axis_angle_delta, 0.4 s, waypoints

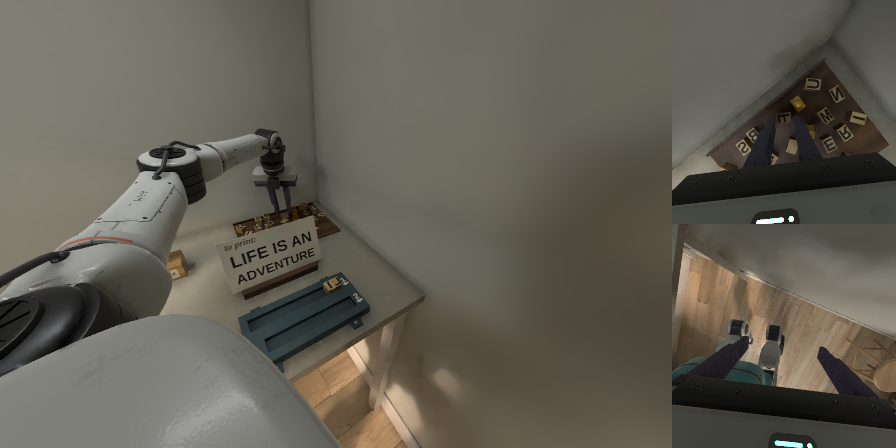R 273 -182 226, 0 0 -100, 0 -100 0, 128. L 494 703 47, 15 16 -98, 72 -70 0, 33. Base. Head 45 34. Camera 133 63 456, 58 59 -56, 71 -70 0

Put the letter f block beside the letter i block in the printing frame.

right position: 0.0 0.0 0.0
left position: 0.0 0.0 -1.6; rotation: 0.02 -0.18 0.98 0.5; gripper: 0.0
base: 0.0 0.0 0.0
head: -0.1 0.0
